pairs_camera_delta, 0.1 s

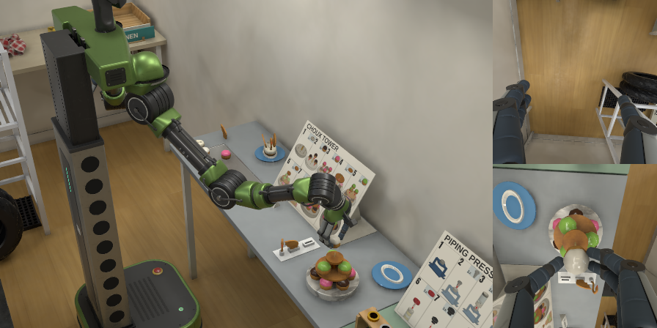R 275 232 1928, 1 83 55, -81 33 -48, 33, tips 0 -24 145, 12 25 146, -12 26 146. L -686 -315 2992, 1 83 55, -88 27 -40, 126, tips 0 75 145, 12 -74 147, -12 -74 147. Base. Camera 1444, -1 -83 -55

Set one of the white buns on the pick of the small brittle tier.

R: position x=+3 y=+9 z=+3 grip=-15 thumb thumb_x=+0 thumb_y=+2 thumb_z=+0 index index_x=+0 index_y=-2 index_z=+0 middle middle_x=+0 middle_y=-2 middle_z=+0 | L: position x=+0 y=+0 z=+0 rotation rx=+0.0 ry=+0.0 rz=+0.0 | base forward=+0 left=+0 turn_left=+0.0
